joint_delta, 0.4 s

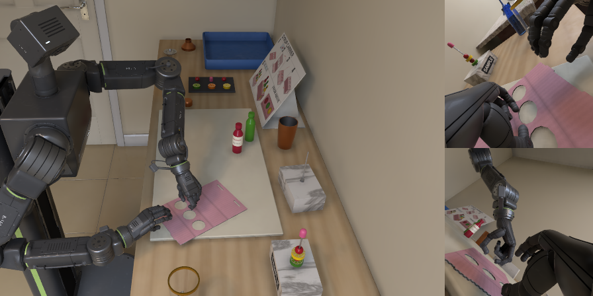R joints -41 12 10 132 107 -33 -90, 350 -164 66, 69 45 -57, 48 31 82, 45, tips 12 11 104, 18 69 105, 3 68 105, -10 69 102, -23 70 92. L joints 88 18 -114 108 48 -41 55, 429 -81 39, 0 0 -100, -54 84 0, 13, tips 14 -21 91, 14 -58 92, 6 -36 63, -9 -34 56, -18 -33 50. Torso joints 711. Base. Camera 429 -1020 1009, 9 78 -61, 100 -9 3

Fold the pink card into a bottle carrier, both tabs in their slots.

Rt500500500i500500499m500500500r500501500 L470496489484472515493501t500500500i500500500m500500500r500500500l501500500 B500500500
